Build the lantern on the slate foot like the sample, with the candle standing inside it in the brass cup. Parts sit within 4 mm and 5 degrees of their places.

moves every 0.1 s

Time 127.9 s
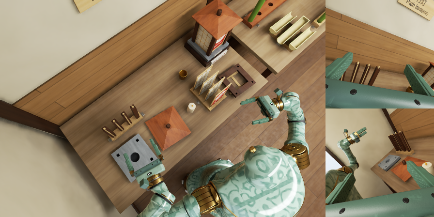C572 R601727313403507476480535592110e698780315 L475702273455507589588485545110e476754185

hold
R500498499 L500498499
R501494499e504492499 L501494499e500496501
R501490499e507485496 L501489498e500492501
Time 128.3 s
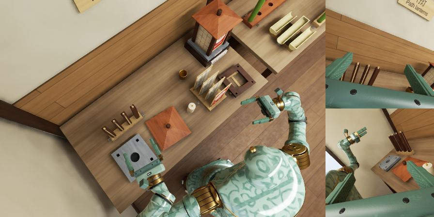C572 R601725313403507476480535592110e699778315 L475700273455507589588485545110e476753185

R501485498e506481494 L501485497e501487499
R501481498e505477494 L501482498e501482497
R501478499501500500500e506473495 L501478499501500500500e501477497
R500475499e504471497 L501474499e500474497
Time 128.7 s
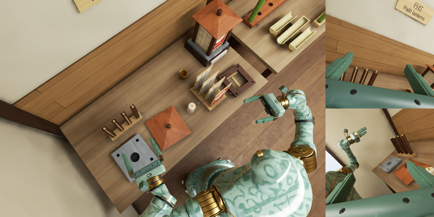C572 R602716313403507476480534592110e701768313 L475691272455506589588484545110e476745184

R500472499e503470498 L501472499e500471497
R500475499e503473496 L500476499e501474496
R501477500e503475495 L500478499e501476496
R501479500e503476495 L500478500e501476496
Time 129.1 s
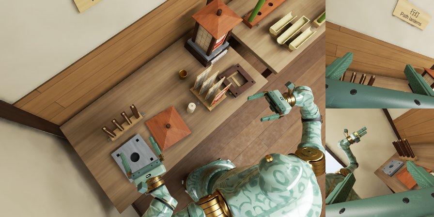C572 R602705312403507476480534592110e702756312 L475680272455506589588484545110e476733183

R500480500e503477495 L500479500e501477496
R500480500e502478495 L501480499e502478496
R500478500e502476495 L501479499e502476496
R500477500e502475495 L500478500e501475496
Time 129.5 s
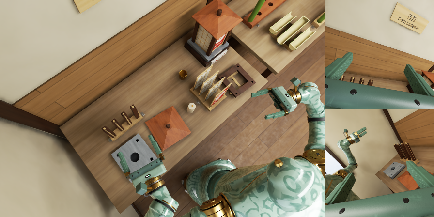C572 R601696313403507476480534592110e703745310 L475671272455506589588484545110e477723181

R500478500e502475495 L500477500e501475496
R500478500e502476495 L500477500e501475496
R501477500e502475496 L500477500e501475496
R501479500e502477496 L500479500e502477496
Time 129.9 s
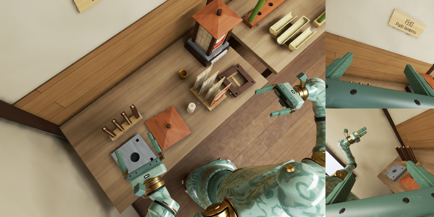C572 R602686313403507476480534592110e703734308 L475661272455506589588484545110e478712179

R500480500e502477496 L500480500e501477496
R500479500e502477496 L500480500e501477497
R500479500e502477496 L500479500e501477497
R500480500e502477496 L500479499e501477497
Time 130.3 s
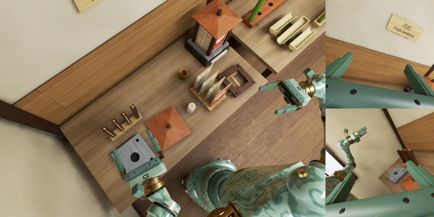C572 R601678313403507476480534592110e704724306 L475652272455506589588484545110e478702177

R500479500e502477497 L501479499e501477497
R500479500e501477497 L501480500499500500500e501477498
R500479500e501477497 L500479501e501476498
R500480500e502477497 L500479500e501477498
